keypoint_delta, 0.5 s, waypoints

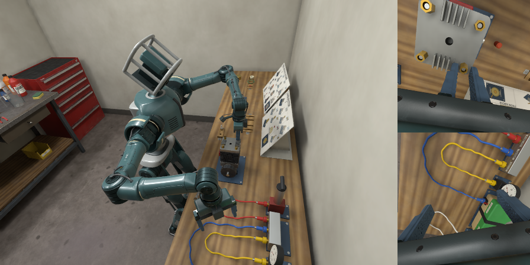R 4 683 355, 11 99 -4, 94 -9 32, 110. L 150 758 865, 0 100 1, 18 -1 98, 20. Base. Camera 992, -6 63 77, 100 9 0

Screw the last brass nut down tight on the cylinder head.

R500500500 L500500500497500480503500520 B500500500
